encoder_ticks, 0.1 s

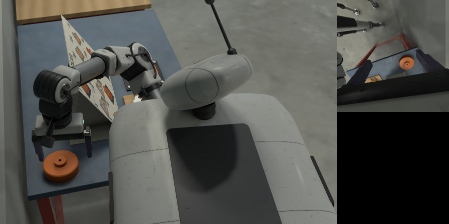R joints -23 122 -53 106 -46 110 -31, 230 337 303, 0 0 -100, 0 100 0, 110. Torso joints 551. Base. Camera -601 185 1208, 72 -10 -68, -12 -99 2
1781,3435,1445,3257,1522,3300,1692,110,551,0,0,2048

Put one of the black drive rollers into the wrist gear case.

1781,3436,1445,3257,1523,3300,1693,110,551,-6,-27,2048
